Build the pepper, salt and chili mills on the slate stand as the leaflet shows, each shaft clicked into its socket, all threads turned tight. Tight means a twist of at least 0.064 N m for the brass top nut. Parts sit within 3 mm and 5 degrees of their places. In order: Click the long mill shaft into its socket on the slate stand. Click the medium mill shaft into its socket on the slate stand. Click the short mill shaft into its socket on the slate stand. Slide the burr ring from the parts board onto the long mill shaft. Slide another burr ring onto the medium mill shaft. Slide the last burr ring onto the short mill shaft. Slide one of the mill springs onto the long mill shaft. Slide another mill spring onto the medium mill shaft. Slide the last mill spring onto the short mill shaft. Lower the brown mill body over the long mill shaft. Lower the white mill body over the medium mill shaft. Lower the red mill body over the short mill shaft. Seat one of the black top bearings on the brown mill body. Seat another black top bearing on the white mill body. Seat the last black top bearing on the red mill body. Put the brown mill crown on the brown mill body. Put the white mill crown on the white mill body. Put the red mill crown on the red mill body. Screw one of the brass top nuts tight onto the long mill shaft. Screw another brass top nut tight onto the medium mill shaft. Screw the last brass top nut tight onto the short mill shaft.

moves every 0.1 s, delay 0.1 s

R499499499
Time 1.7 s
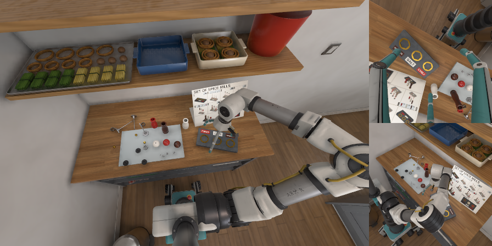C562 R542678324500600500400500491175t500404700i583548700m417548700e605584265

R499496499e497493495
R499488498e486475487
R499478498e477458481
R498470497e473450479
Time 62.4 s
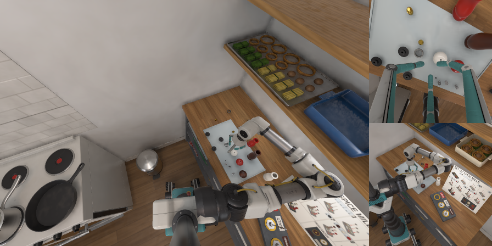C562 R581731324500600500529500404040t500473700i523513699m478513700e639654258

hold
R505500511
R511502524500499500500
R520504541500498500500
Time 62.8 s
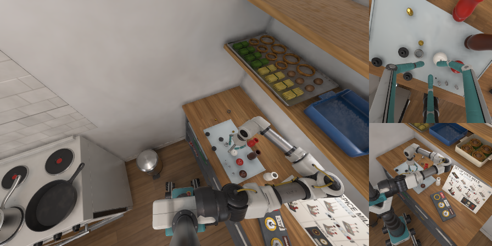C561 R582731326500600500529500404040t500473700i523513699m478513700e640654258

R528505550500497500500
R534505555501496500500
R538505555501496500500
R541504555501496499500
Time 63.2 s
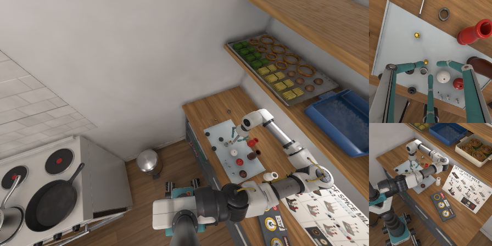C562 R592733343499600499533500405040t500473700i523513699m478513700e638659265

R543503554501496499500
R543503554501495499500
R543503553501495499500
R542503551501496499500
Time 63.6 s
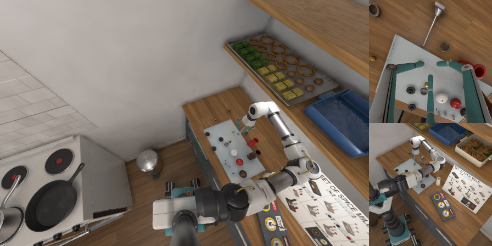C562 R605735359499600499537500407040t500473700i523513699m478513700e635664275

R539503549501497499500
R532502540501498499500
R523501530501498499500
R513499516
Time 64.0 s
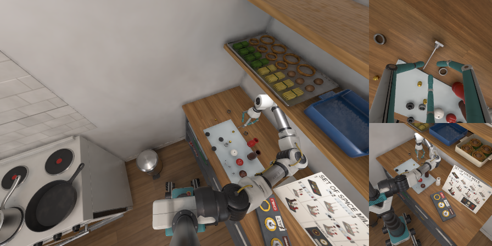C562 R620737377499600499541500409040t500473700i523513699m478513700e629668287

R506498506
hold
hold
hold
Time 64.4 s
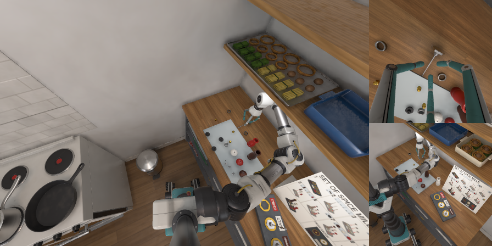C562 R623737380500600500542500409040t500473700i523513699m478513700e627668291

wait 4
R498498500
hold
hold
hold
